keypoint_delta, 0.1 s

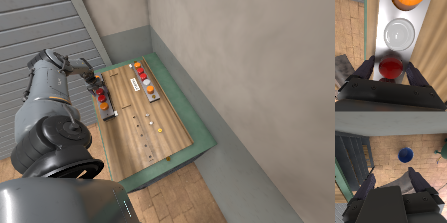R 358 564 -228, 0 100 0, 57 0 -82, 94. L -510 775 596, 0 100 0, 90 0 44, 84. Base. Head 55 61. Camera 831, 0 87 48, 100 0 0

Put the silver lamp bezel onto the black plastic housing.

R500500500 L500504500493500496507500504 B500500500
